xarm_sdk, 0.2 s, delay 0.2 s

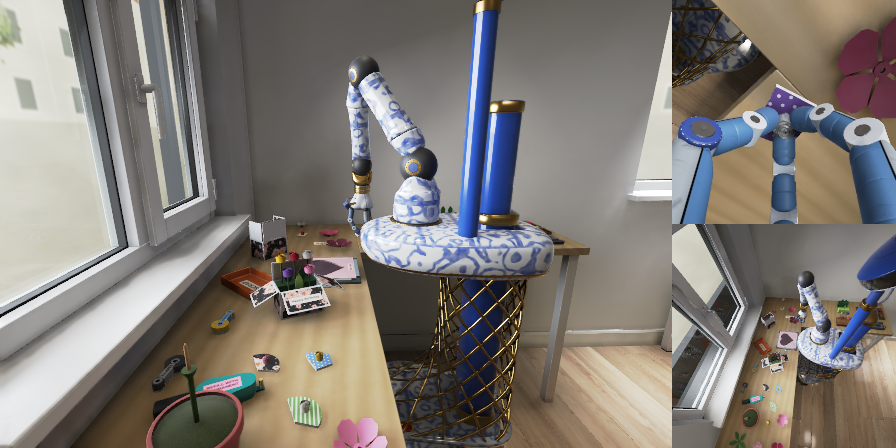R 240 -221 86, 0 -1 -100, 42 -91 1, 11, tips 0 -13 146, 12 7 145, -11 7 145. Base. Camera 176 1044 445, 13 -96 -26, -99 -13 -2
arm.set_servo_cartesian([239.6, -221.5, 85.6, 179.5, 0.2, 24.9])
arm.set_gripper_position(63)
arm.move_thumb(0.0, -13.0, 145.5)
arm.move_index(11.7, 7.0, 145.5)
arm.move_middle(-11.5, 6.6, 145.3)
base.move(0.0, 0.0, 0.0)

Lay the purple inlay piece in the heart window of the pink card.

arm.set_servo_cartesian([299.5, -118.6, 86.0, 179.9, -0.1, 33.6])
arm.set_gripper_position(0)
arm.move_thumb(0.0, 1.0, 137.5)
arm.move_index(-6.3, -4.1, 133.4)
arm.move_middle(6.6, -3.5, 133.2)
